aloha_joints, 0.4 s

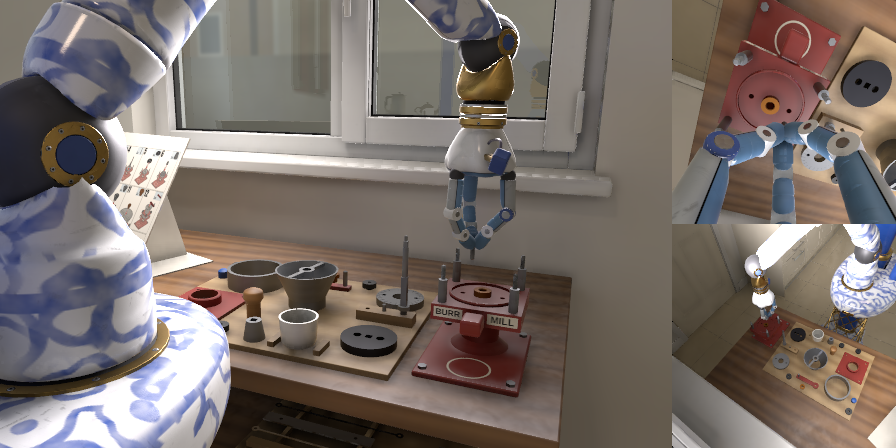R joints 20 35 -15 91 10 56 -123, 495 -254 162, -1 1 -100, 9 100 1, 0, tips 0 -7 146, 6 4 145, -10 5 144. Torso joints 529. Camera -244 -387 352, 89 41 -23, 42 -91 0
[0.343, 0.609, -0.263, 1.580, 0.182, 0.986, -2.143, 0.00, 0.000, -0.007, 0.146, 0.006, 0.004, 0.145, -0.010, 0.005, 0.144, 0.529]

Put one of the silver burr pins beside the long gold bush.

[0.424, 0.750, -0.250, 1.477, 0.214, 0.942, -2.319, 0.00, 0.000, 0.004, 0.139, -0.007, -0.005, 0.136, 0.001, -0.001, 0.137, 0.529]
